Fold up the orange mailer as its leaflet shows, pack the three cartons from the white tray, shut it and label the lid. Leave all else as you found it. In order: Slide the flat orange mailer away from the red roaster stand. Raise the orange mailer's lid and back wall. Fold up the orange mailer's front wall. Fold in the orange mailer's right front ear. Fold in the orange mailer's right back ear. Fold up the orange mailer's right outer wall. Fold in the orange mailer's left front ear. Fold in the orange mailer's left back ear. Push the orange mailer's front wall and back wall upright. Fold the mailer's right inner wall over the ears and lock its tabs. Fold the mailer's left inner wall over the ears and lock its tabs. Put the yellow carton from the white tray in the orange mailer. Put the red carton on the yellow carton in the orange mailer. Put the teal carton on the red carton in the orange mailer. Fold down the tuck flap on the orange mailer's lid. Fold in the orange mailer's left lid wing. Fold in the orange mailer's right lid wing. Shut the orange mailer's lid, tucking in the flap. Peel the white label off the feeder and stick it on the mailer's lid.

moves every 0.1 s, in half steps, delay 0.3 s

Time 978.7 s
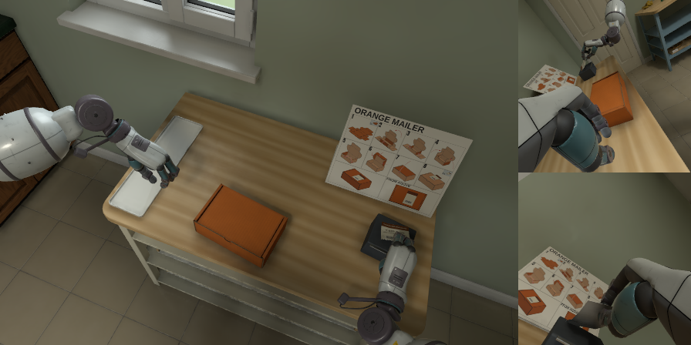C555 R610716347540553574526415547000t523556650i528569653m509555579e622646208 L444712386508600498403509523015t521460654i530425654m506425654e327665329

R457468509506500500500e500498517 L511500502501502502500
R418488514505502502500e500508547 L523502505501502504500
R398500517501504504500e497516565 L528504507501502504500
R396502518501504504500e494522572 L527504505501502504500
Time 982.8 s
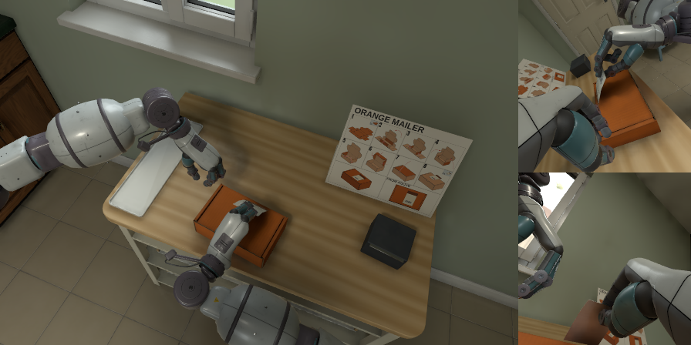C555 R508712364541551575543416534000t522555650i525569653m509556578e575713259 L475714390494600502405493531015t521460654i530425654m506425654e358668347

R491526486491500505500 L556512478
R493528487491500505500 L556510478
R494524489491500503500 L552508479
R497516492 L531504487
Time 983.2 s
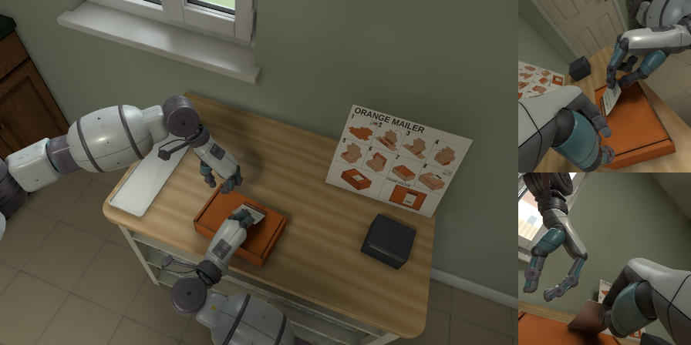C555 R506717360539558572546420539000t522555650i525569653m509556578e572720253 L488716385493600502405493531015t521460654i530425654m506425654e367670350

L509502497
L500500500
hold
hold
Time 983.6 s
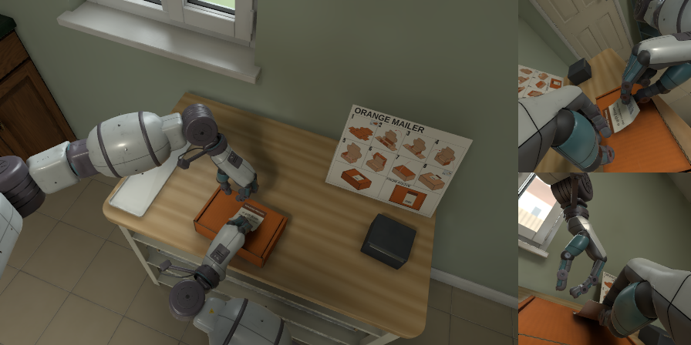C555 R505723357538563568548424543000t522555650i525569653m509556578e570722251 L498718381493600502405493531015t521460654i530425654m506425654e374672351

hold
L531516479e520504503
L558532460e540514505
L551536465
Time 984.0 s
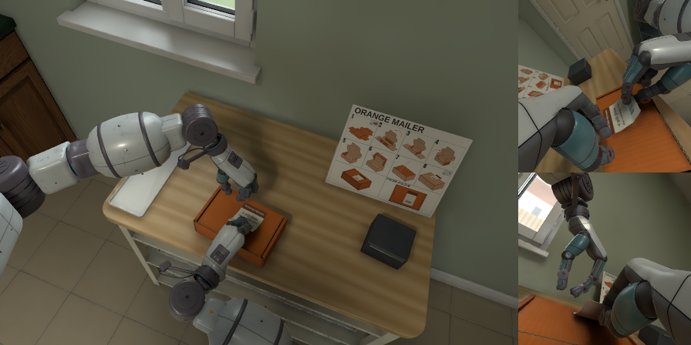C555 R504723357538563568548424544000t522555650i525569653m509556578e571722251 L498718381493600502405493531015t521460654i530425654m506425654e374673351

L524530483
L505526496
L499524498
R498500501 L497516499
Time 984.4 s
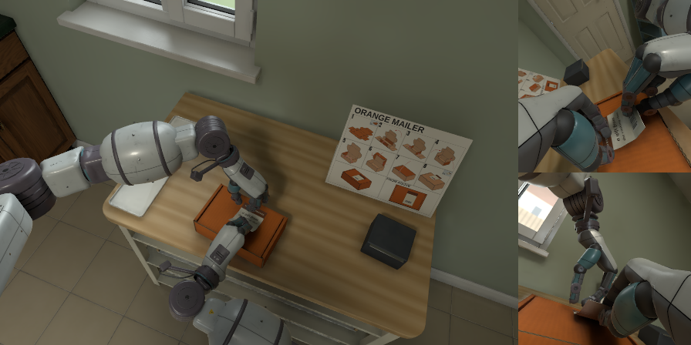C555 R505723357538563568548424544000t522555650i525569653m509556578e570722251 L507723376493600502405493531015t521460654i530425654m506425654e380675352

Rt508517493i505474487 L498516501i500498501
Lm500499501
Li500496502
Rt506513495i503480491 Li500495502m500497502
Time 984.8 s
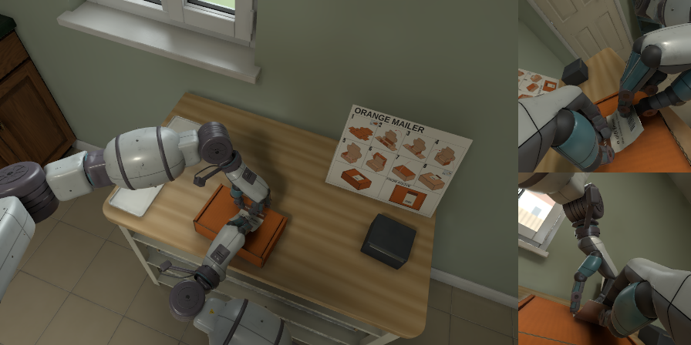C555 R504723357538563568548424543000t522555650i525569653m509556578e571722251 L508726375494600502405494531014t521460654i530427654m506425654e381677351

Rt501504498i500493497 Li500494502
Rt499500500i499500500
Rt500499500i500501500 Li501493502
Ri500501500 Lm500497502
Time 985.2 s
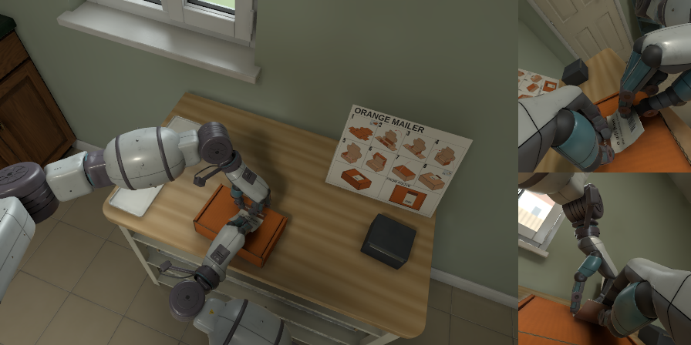C555 R504723357538563568548424543000t523555651i526569653m509556578e570722251 L508726375494600502405494531013t521460654i530428654m506426654e381677351

Rt501499500 Li501492502
Rt501497500i500503500 Lm499496502
Rt501488501i499509500m500498503 Li500492502
Rt500482502i498511501m500499505 Li500491503
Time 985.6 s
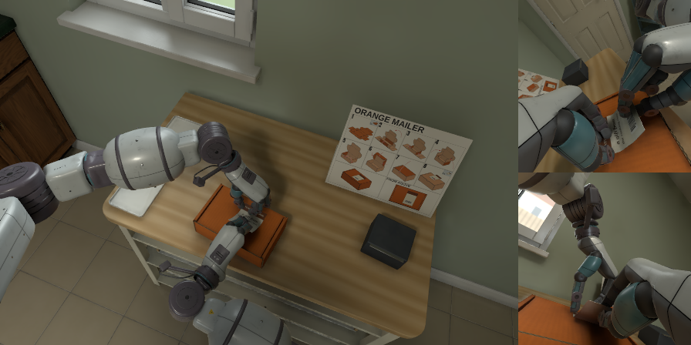C555 R504723357538563568548424543000t521554651i525571654m509556578e570722251 L508726375494600502405494531014t521460654i530427654m506425654e381677351

Rt501480502i498508501m500497509
Rt502483502i499503501m500499509
Rt503488501i500499500m500500509 Li500490502
Rm500502505
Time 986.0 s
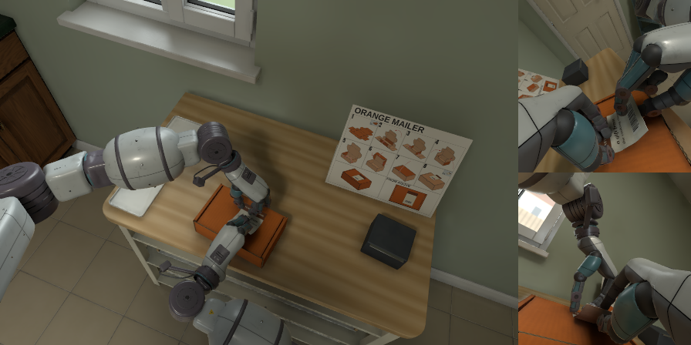C555 R504723357538563568548424543000t521547651i524576654m509555580e571722251 L508726375494600502405494531014t521460654i530426654m506425654e381677351

Rt503498500i500499500m500501503 Li500489502
Rt502501500m500501502
Rt502503500
Rt502504500 Li500489502
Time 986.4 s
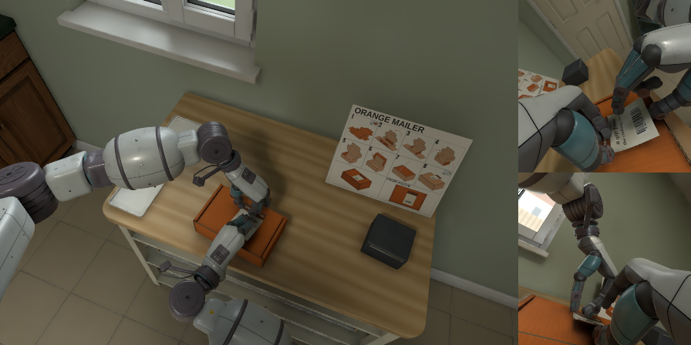C555 R504723357538563568548424543020t521527653i523581654m509554591e571722251 L507726375494600502405494531015t521460654i530426654m505424654e380677351

Rt501504500
Rt501504501
Rt501504501 Li501490502m500497501
hold
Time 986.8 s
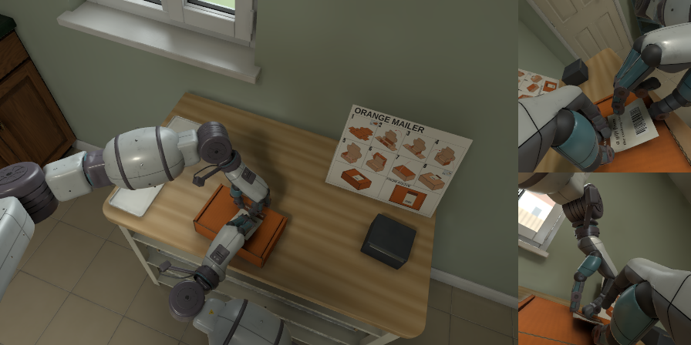C555 R504723357538563568548424543018t522530653i523581655m509555593e571722251 L507726375494600502405494531015t521460654i530425654m505424654e380677351

R499500498t500503500
R494500489e493510487
R493500486e488520479
R490498482t499501499e486522477 Lm500498502
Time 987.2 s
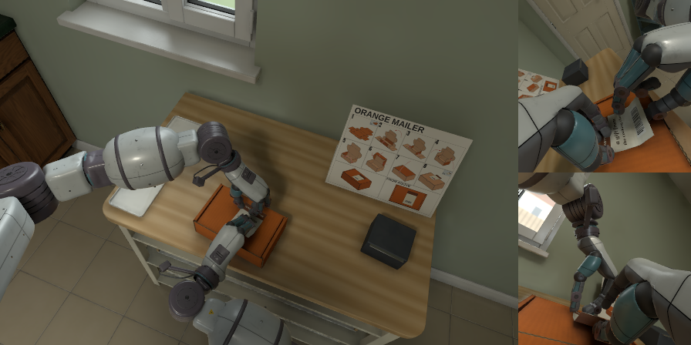C555 R504723357538563568548424543013t523534654i523581655m509555593e571722251 L507726375494600502405494531016t521460654i530424654m506424654e380677351

R488498479t498501499e486522477 Li500492503
R488494479e485520476
R486496477t498500499e484522474 Li499493502m500498501
R486496479e483520476 Li499493502
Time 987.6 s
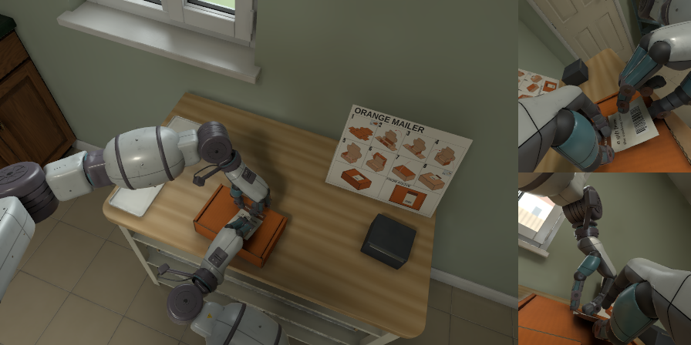C555 R503723355538563568548424544011t523536654i523581655m509555593e568725248 L508726375494600501405494531016t521460654i531423654m506424654e381677351

R490496484t498499499e490516482 Li499494501m500499500
Li499494501m500499500
Rt500499500 Li499495501
R501502504 Li499496501m500501500
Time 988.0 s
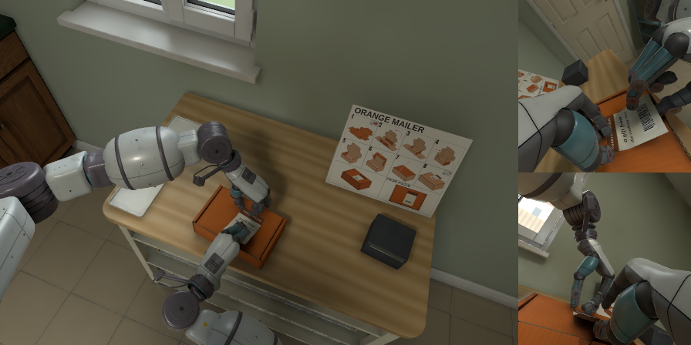C555 R501723351538563568548424543011t522536653i523581655m509555593e565729243 L508725375495600501405495531017t521460654i530422655m506423655e381677351

hold
Li499497501m500501499
hold
R499504504 Li500497501
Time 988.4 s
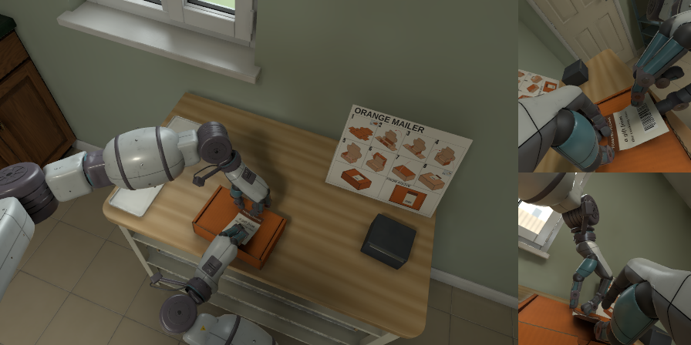C555 R500722350538563568548424543012t521535653i523581655m509555593e564730242 L508725375495600501405495531017t521460654i530422655m506423655e381677351

Li500497501
Li500498501
hold
hold
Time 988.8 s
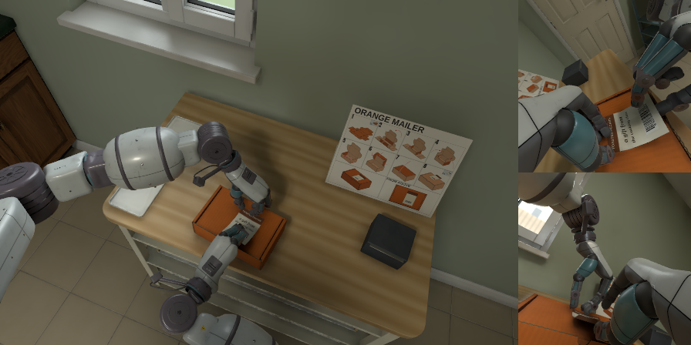C555 R500722350538563568548424543012t521535653i523581655m509555593e564730242 L508725374495600501405495531016t521460654i529423655m506424654e381677351

L497506503i500498500
L497494503i500499500
L497484503
R501500502 L500476500i500502500
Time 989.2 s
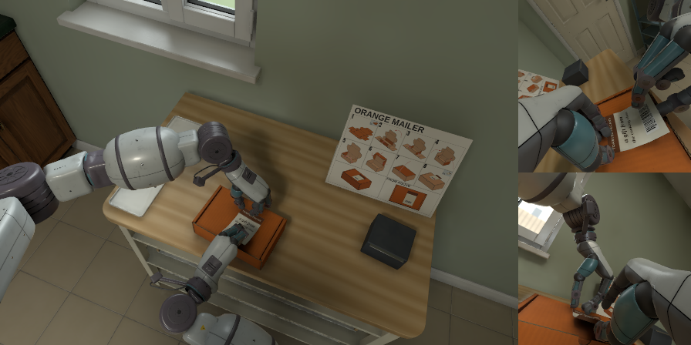C555 R500722350538563568548424543012t521535653i523581655m509555593e564730242 L508725374495600501405495531016t521460654i530423655m506424654e381677351

R503500503 L499484498
R504500505 Li500502499
R505500509
R506498511 L501502502
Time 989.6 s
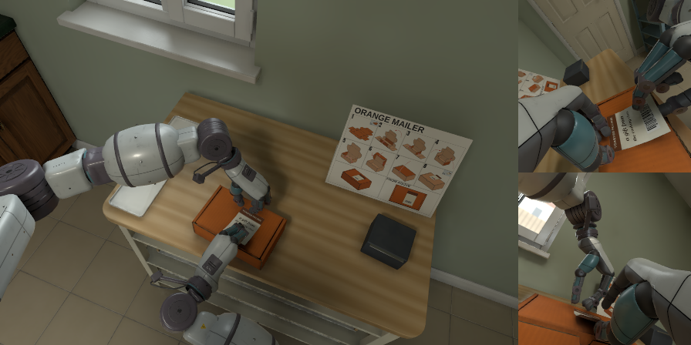C555 R500722351538563568548424544012t521535653i523581655m509555593e564730242 L507722375494600502405493531017t521460654i530422655m506424654e380675352

R507498508
R506500506
R504500505
hold
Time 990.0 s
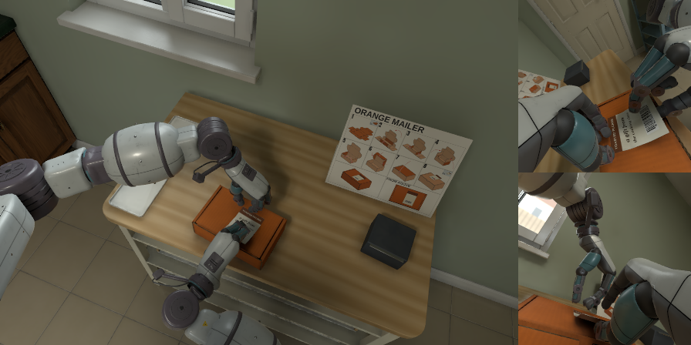C555 R501722352538563568548424544012t521535653i523581655m509555593e564730243 L507722375493600502405493531016t521460654i530424654m506424654e381675352

hold
hold
hold
hold
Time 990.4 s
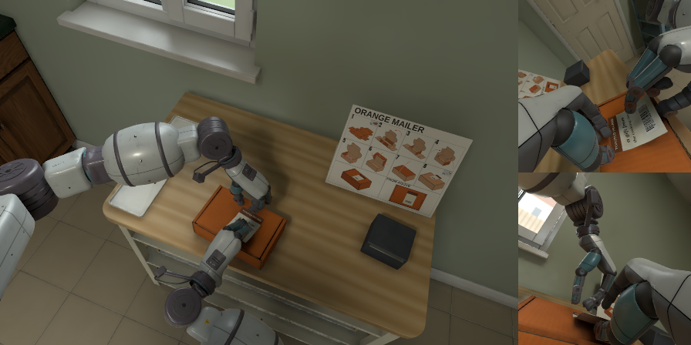C555 R502722353538563568548424544012t521535653i523581655m509555593e565729243 L507722375493600502405493531016t521460654i530424654m506424654e381675352

R499500496
hold
hold
L500500500
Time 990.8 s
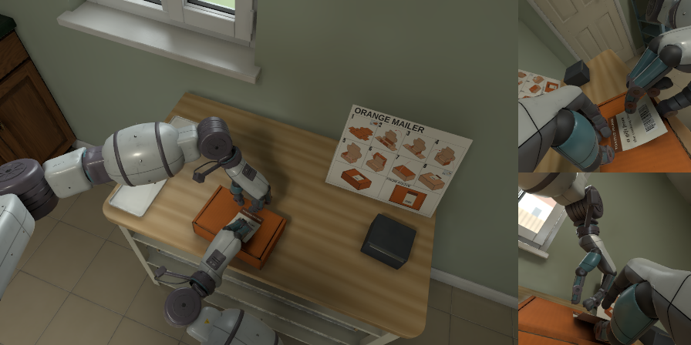C555 R502722353538563568548424544012t521535653i523581655m509555593e565730243 L507722375493600502405493531016t521460654i530424654m506424654e381675352

hold
Ri500499500
Rt500504500i500496500
hold
Ri500496500
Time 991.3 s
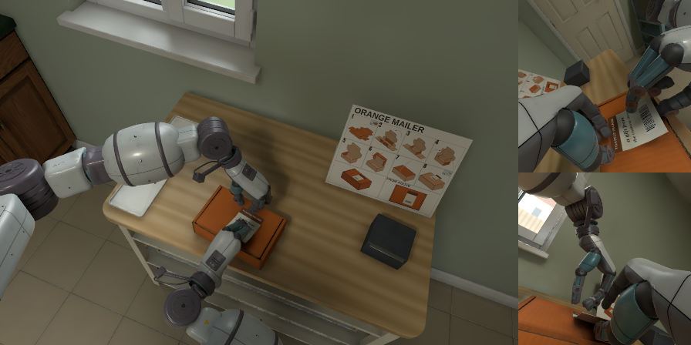C555 R502722353538563568548424544012t521535653i523581655m509555593e565730243 L507722375493600502405493531016t521460654i530424654m506424654e381675352

Rt500503500i500496500
Rt500503500i500496500
Ri500496500
Rt500503500i501495500
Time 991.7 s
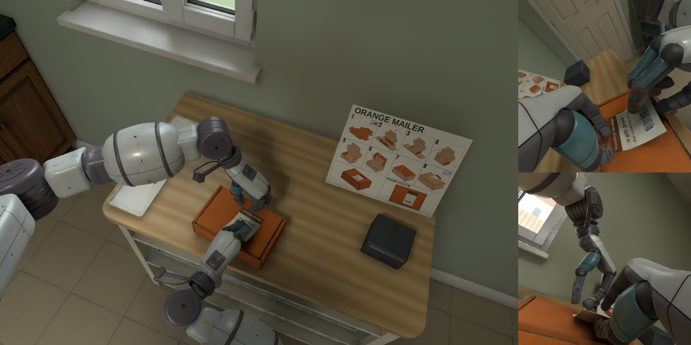C555 R502722353538563568548424544006t521539653i524577655m509555593e565730243 L507722375493600502405493531016t521460654i530424654m506424654e381675352

Rt500503500i501495500
Rt500503500i501495500
Rt500503500i500495500
Rt500503500i500495500
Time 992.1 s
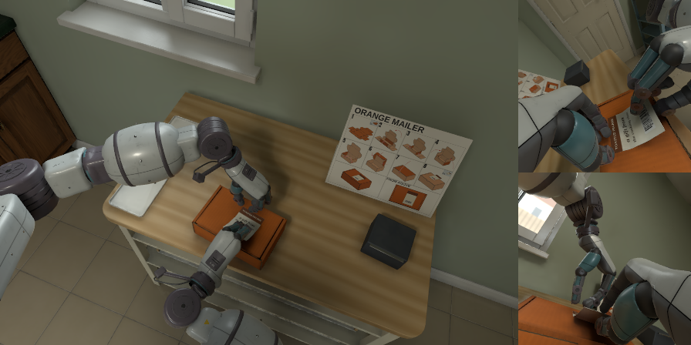C555 R502722353538563568548424544000t521542653i524571655m509555593e565730243 L507722375493600502405493531016t521460654i530424654m506424654e381675352

Rt500503500
Rt500504501
Rt500504500
Rt500505500
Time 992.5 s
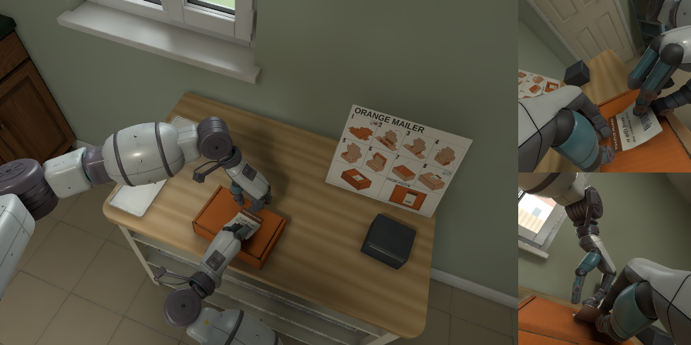C555 R502722353538563568548424544000t522546653i525566655m509555593e565730243 L507722375493600502405493531016t521460654i530424654m506424654e381675352

Rt501510496i502487495m500500498
Rt502521491i505475490m500499496
Rt504530486i507466484
Rm500500496
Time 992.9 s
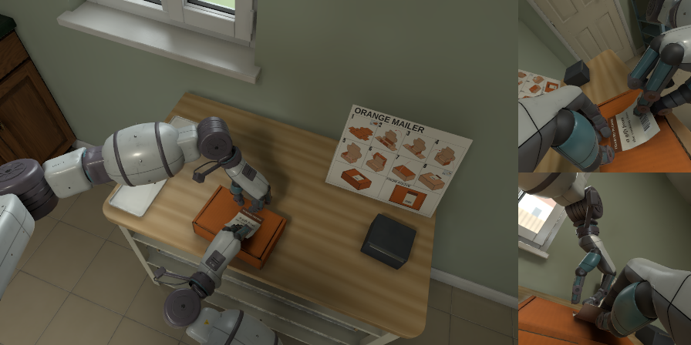C555 R502721353538563568548424544000t522548654i525566656m509555593e565730243 L507722375493600502405493531016t521460654i530424654m506424654e381675352

Rt503531487m500500496
R501500504t504531486i506470485m500500496
R503500508m500500496
R506500511t503528488i505473487m500500496
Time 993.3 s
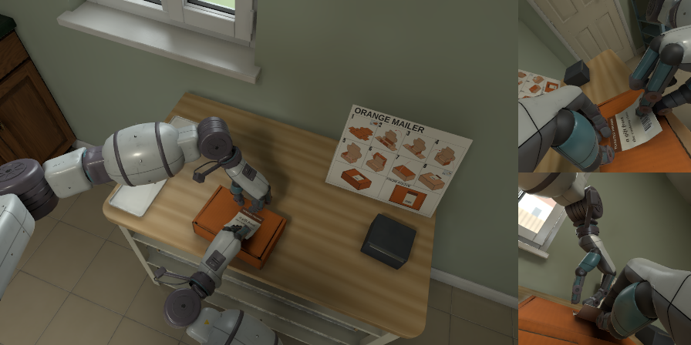C555 R502722353538563568548424544000t522548653i525562654m509554588e565730243 L507722375493600502405493531016t521460654i530424654m506424654e381675352

R507502513t503522492i504479491m500500496
R506502511t501515495i502486495m500500496e506494506
R505500509t502514495i502487495m500500496e506494506
R503500508m500501497e505496502
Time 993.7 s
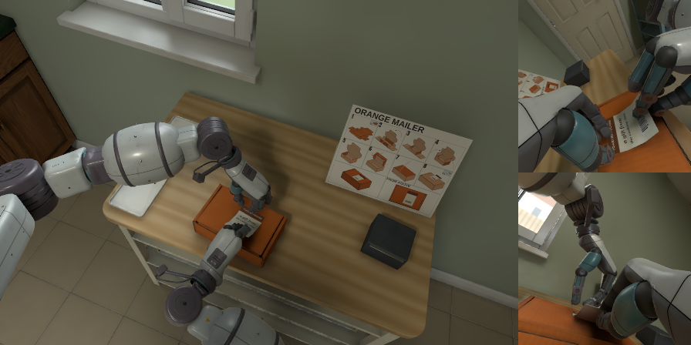C555 R503721354538563568548424543000t522549653i526562654m509554583e565729243 L507722375493600502405493531016t521460654i530424654m506424654e381675352

R501500504m500502498
hold
hold
L474502511500498500500
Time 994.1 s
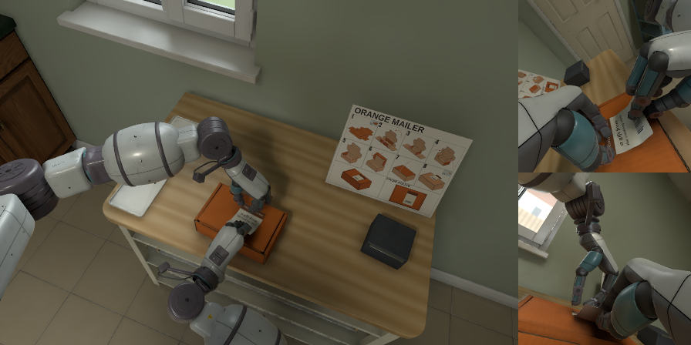C555 R504722356538563568548424544000t521548653i525563655m509555578e566728244 L507722375493600502405493531016t521460654i530424654m506424654e381675352

L447502525500496500500
L435502531500496500500e448490491
L440502528500496500500e452490491
L460510518500496500500e468498492
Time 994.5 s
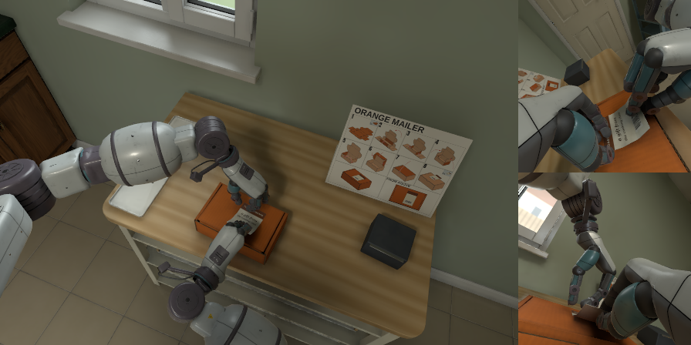C555 R504722356538563568548424544000t522548653i525563655m509556578e566728244 L504722377493600502405493530016t521460654i530424654m506424654e379675352

L482520509
L496526501
L498524501
L498518501i500500501
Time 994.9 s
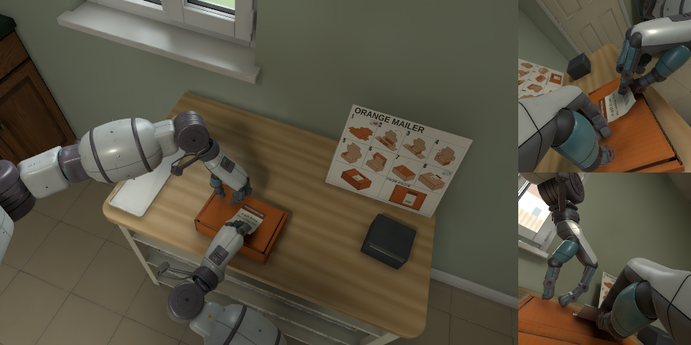C555 R504722356538563568548424544000t521548653i525563655m509556578e566729244 L493724382494600502404493527016t521460654i530424654m506424654e369674349

Li500499501m500500501
hold
Li501498501
hold
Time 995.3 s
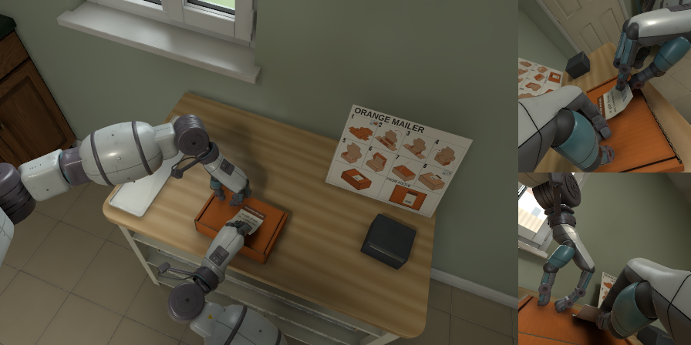C555 R504721356538563568548424543000t521548653i525563655m509556578e566728244 L493726382494600502404494527015t521460654i530426654m506424654e369675349

R501496504504498499500 Li500497502
R502492506506498498500
R502492506506500498500 Li500496501m500499501
R502492506507500495500 Lm500499500
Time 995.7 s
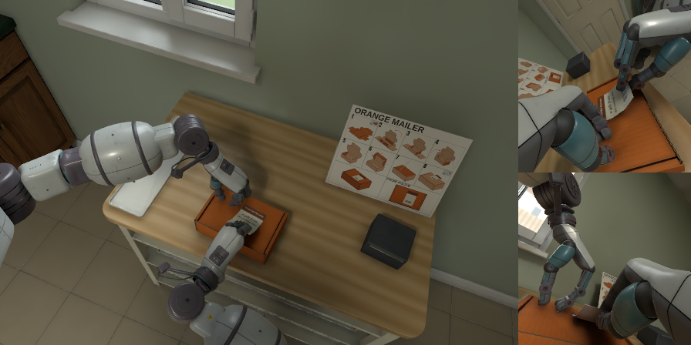C555 R504721356538562568548424543000t521548653i525563655m509556578e566729244 L493726382494600502404494527014t521460654i530426654m506425654e369676349

R503492508
R505494509504500499500 Li500495501
R505492509504500499500
R503492508504500499500
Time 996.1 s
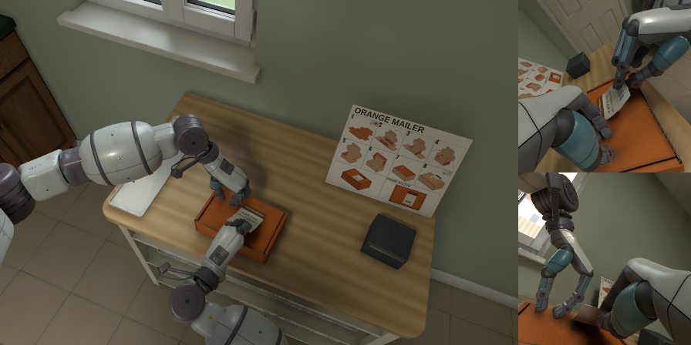C555 R504719357539558572546420540000t521548653i525563655m509556578e566728244 L493726382494600502404494527015t521460654i530426654m506425654e369676349

R503494508504500499500 Li500495501
R503494509
R503494509501500497500
R503492509503500497500e507492508 Li500495502
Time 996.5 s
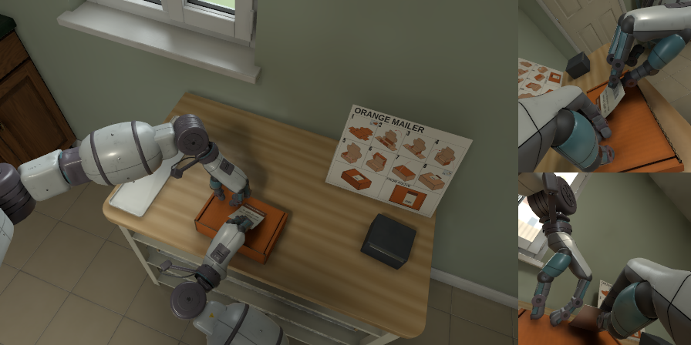C555 R505717358539556573545419538000t521548653i525563655m509556578e567728245 L493726382494600502404494527015t521460654i530425654m506424654e369676349

R505494507504500499500
R505494509504500499500 Li500494502m499500501
R503494509504500499500
R503492509504500499500
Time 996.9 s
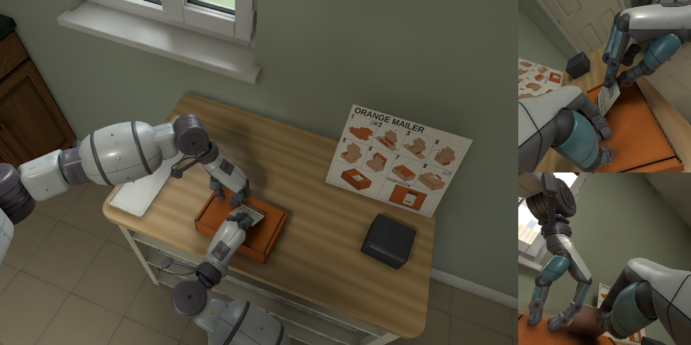C555 R506715360540553574543417536000t521548653i525563655m509556578e567727246 L493726382494600502404494527015t521460654i530425654m506424654e369676349

R505492509503500497500
R505494509503500497500
R503496508504500499500
R503494508504500499500 Li501493502
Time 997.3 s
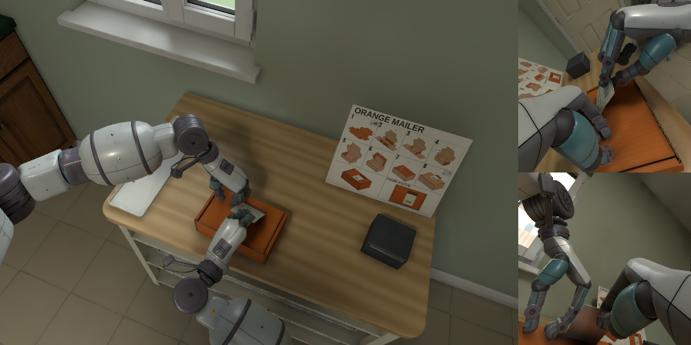C555 R506714362541551576543416534000t521548653i525563655m509556578e568726247 L493726382494600502404494527015t521460654i530425654m505425655e369675349

R503492508504500499500 Lm501499501
R505492507504500499500
R503492508504500499500t503515495m500500501 Lm501499500
R502492506
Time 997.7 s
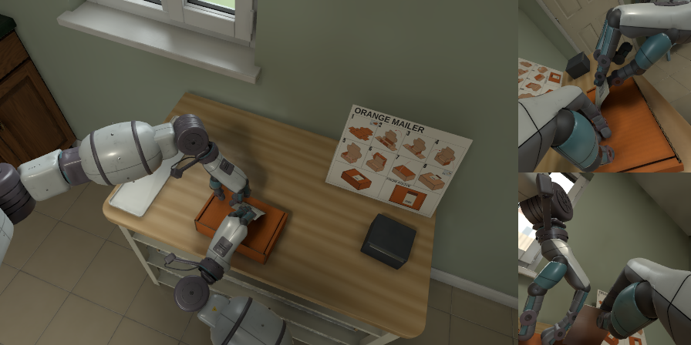C555 R507712363542548577541414531000t521548653i525563655m509556578e568725248 L493726382494600502404494527015t521460654i530425655m505425655e369675349

R501492504 Li500493501
R501490504e507492508
R501490504501500497500
R501490504
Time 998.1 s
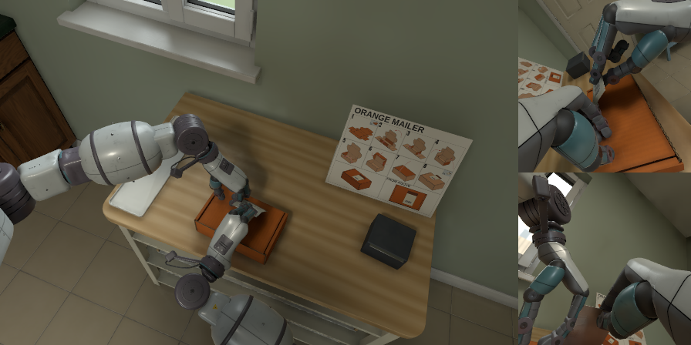C555 R508710364542546578541413529000t522548653i525563655m509556579e568725248 L493726382494600502404494527015t521460654i530425655m506424655e369675349

R503490503 Lm499500501
R503488503
R501494504 Li500493502
hold
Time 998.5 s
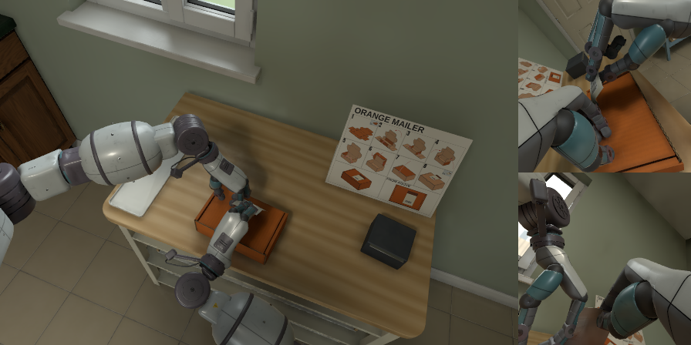C555 R508707364543545578540413529000t522548653i525563655m509556579e569724250 L493726382494600502404494527015t521460654i530424654m506424654e369675349

R501500502
hold
hold
Lm500499501
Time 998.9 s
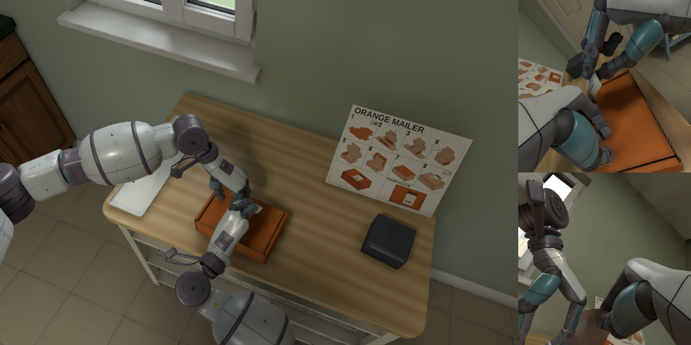C555 R508706365543545578540413529000t522548653i525563655m509556579e569723250 L493726382494600502404494527015t521460654i530424654m506425654e369675349

Li500493503
R501502504
hold
R501502504 Lm500498500
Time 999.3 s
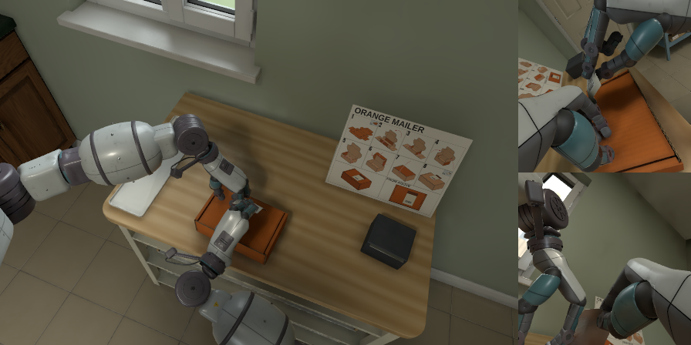C555 R508706364543545578540413529000t522548653i525563655m509556579e569723250 L493726382494600502404494527015t521460654i530424654m506425654e369675349

hold
hold
L499508503i500492501m500501500
L497498503
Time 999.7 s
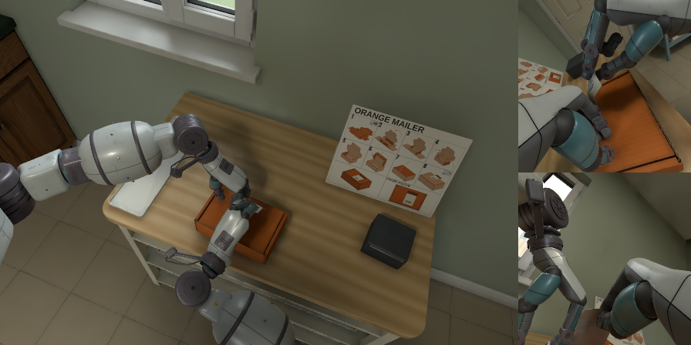C555 R508706365543545578540413529000t522548653i525563655m509556579e569723250 L493726382494600502404494527015t521460654i530425655m506424655e369675349

L490490508
L483484512
L477482514i500505499
L474484516i500507499
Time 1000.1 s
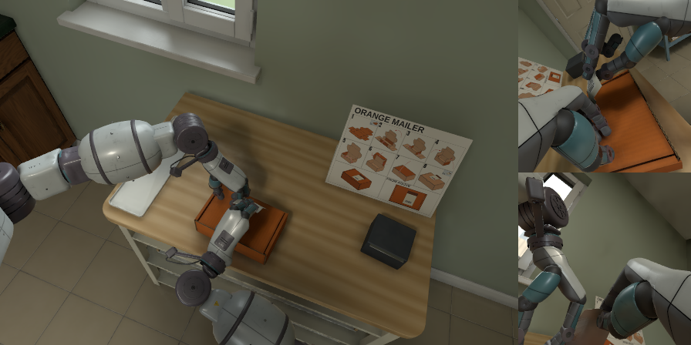C555 R508706365543545578540413529000t522548653i525563655m509556579e569723250 L492725382494600502404493527018t521460654i530419656m506424655e368675349

Rt504515495 L472484518
L475486519i500503499
L485492512
hold
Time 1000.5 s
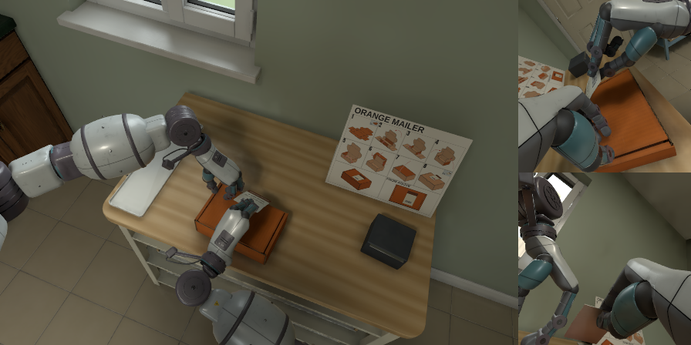C555 R508706365543545578540413529000t522548653i525563655m509556579e569723250 L487721385494600502404493527016t521460654i530423655m506424655e365673348

hold
hold
hold
R501512502493494505500
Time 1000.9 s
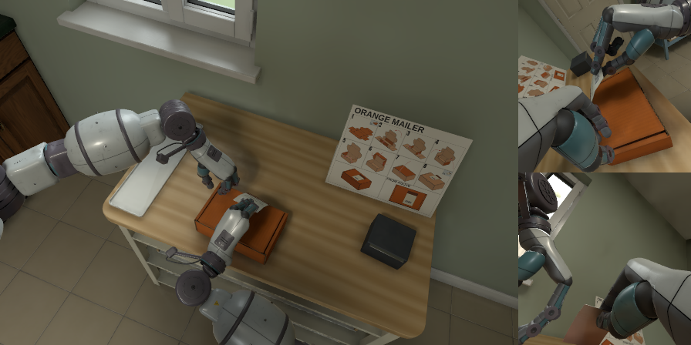C555 R508706365543545578540413529000t522548653i525563655m509556579e569723250 L484720388493600502404493527015t521460654i530425655m506424655e363672348

R503524503484490508500
R503526501482490509500t504516494i503485494
R499524496486494507500t504519493i503482493e511496490
R496524489489496506500t505522492i504479491e506500492
